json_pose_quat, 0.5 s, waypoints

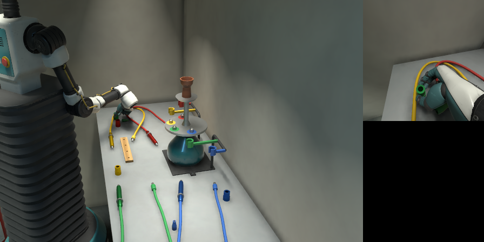R 477 -98 30, -16 60 -79, 97 25 -1, 22, tips 15 24 124, 24 61 126, 6 60 125, -10 40 66, -21 39 60. Base. Camera -972 -1363 922, 78 45 -44, 50 -86 1
{"arm": {"position": [0.477, -0.098, 0.030], "rotation": [0.259, -0.581, -0.746, -0.198], "gripper": 0.022, "thumb": [0.015, 0.024, 0.124], "index": [0.024, 0.061, 0.126], "middle": [0.006, 0.060, 0.125], "ring": [-0.010, 0.040, 0.066], "little": [-0.021, 0.039, 0.060]}, "base": [0.000, 0.000, 0.000]}

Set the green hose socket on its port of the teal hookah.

{"arm": {"position": [0.478, -0.105, 0.063], "rotation": [0.259, -0.583, -0.744, -0.199], "gripper": 0.002, "thumb": [0.016, 0.045, 0.119], "index": [0.022, 0.049, 0.122], "middle": [0.005, 0.051, 0.121], "ring": [-0.010, 0.040, 0.061], "little": [-0.021, 0.040, 0.055]}}
